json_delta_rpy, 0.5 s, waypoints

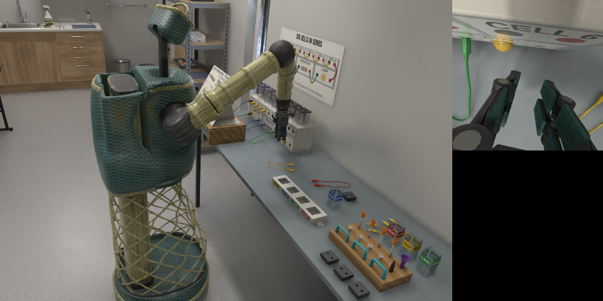R 752 76 102, 6 0 -100, -18 -98 -1, 32. Base. Camera -293 -1486 957, 36 81 -46, 92 -38 5

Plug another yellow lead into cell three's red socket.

{"arm": {"position": {"x": -26.6, "y": -170.0, "z": -22.2}, "rotation": {"roll": 0.0, "pitch": 1.8, "yaw": -13.5}}, "base": {"forward": -0.1, "left": 0.0, "turn_left": 0.0}}
